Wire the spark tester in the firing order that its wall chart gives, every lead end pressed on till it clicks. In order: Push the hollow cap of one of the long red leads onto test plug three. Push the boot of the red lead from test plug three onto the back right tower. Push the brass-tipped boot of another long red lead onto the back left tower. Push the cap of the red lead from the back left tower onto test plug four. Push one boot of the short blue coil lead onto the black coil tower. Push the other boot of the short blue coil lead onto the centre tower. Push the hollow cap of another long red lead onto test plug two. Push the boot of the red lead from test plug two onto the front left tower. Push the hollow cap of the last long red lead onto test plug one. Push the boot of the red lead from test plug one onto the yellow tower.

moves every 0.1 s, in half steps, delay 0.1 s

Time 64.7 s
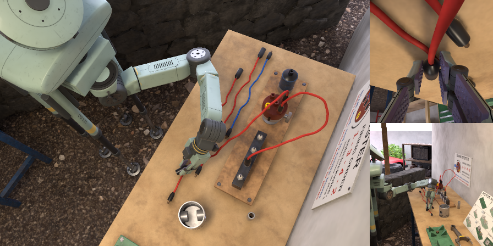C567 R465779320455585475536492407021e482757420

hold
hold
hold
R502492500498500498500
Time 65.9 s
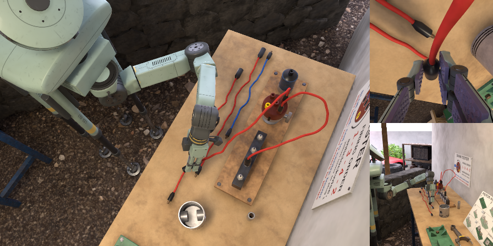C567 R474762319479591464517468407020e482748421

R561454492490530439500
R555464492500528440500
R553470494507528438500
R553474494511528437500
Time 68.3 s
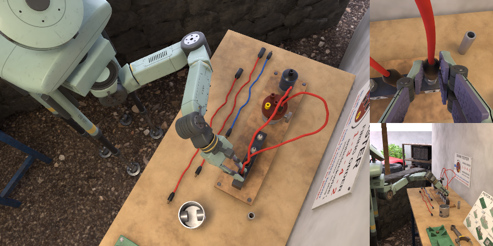C567 R513751307558570458441501420020e481734420

R500528500
R500530498500500500500
R502530498
R502532498
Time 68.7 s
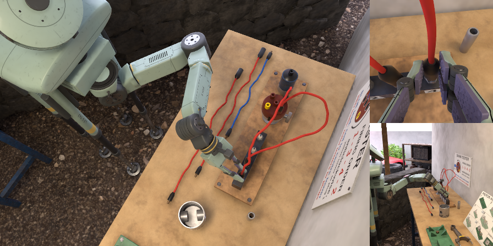C567 R513754307559568457441501419020e481736421

R502524498
hold
hold
R502512498
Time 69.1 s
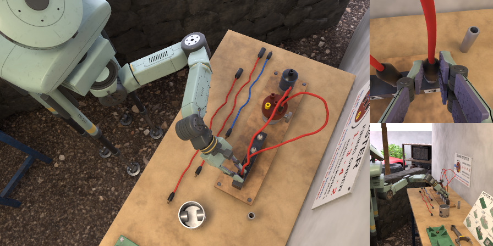C567 R513756307559567456441500420020e481737421

R502502498
R502496498
R502494498
R500492498
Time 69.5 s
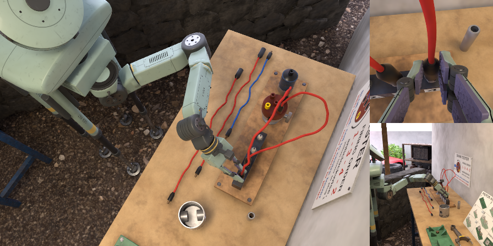C567 R513755307558570458441500420020e481736421

hold
hold
R500500500500500500500
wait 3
R500500500500500500510
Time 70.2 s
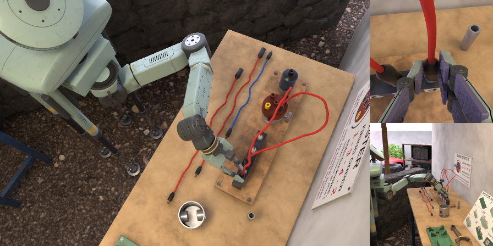C567 R513755307557570458441500420020e481736420

hold
hold
hold
R498498502
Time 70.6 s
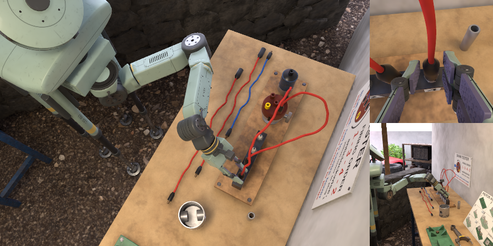C567 R513755307557570458441500420030e481736420

R491496505498500498500
R483492512
R472488521
R464484536502502500497
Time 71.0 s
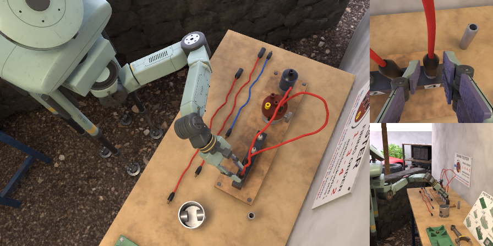C567 R510754310558569457441500420030e480735423

R464484554508506499500
R476486576517514496500
R497492600529524493500
R521498619537530492500
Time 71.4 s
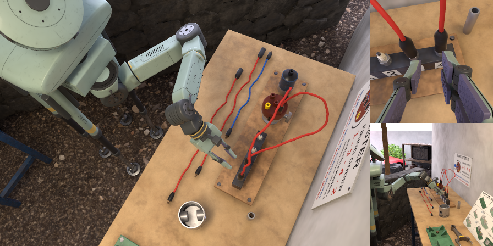C567 R505751325557572460433511426027e474734436

R536504629543536491500
R546508638547540489500
R550508638549542489500e442510574
R551508640549540489500e443510564
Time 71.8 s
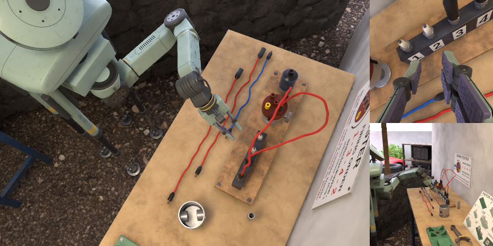C567 R512752348553578468420534450027e465735450

R550508638549540489500
R550508638549540489500
R552508636549538491500
R554512635549536497500
